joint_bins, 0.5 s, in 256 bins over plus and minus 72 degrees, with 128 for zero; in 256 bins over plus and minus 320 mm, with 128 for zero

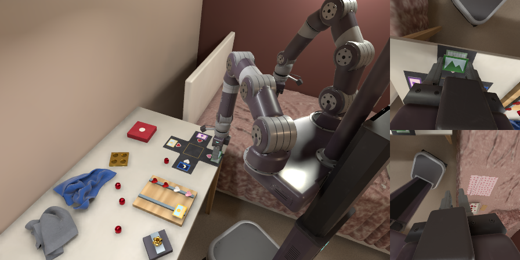R joints 10 9 27 120 0 25 -52, 346 -240 1035, 0 0 -100, 66 -75 0, 20. L joints -24 68 7 104 -9 2 -116, 383 44 802, 0 1 -100, -51 86 1, 55. Torso joints 802. Base. Camera -216 736 1676, 58 -51 -63, -60 -79 9

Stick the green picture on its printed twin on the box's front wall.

128 128 128 128 128 128 128 53 128 130 126 128 131 128 125 142 128 128 128 128
